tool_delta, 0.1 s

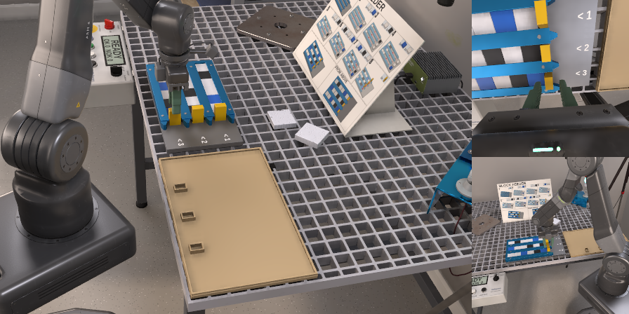R -96 835 1211, 0 100 0, 25 0 -97, 34. Camera 1771, 4 63 77, 100 -6 0

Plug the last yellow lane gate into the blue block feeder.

R501511456500500500540
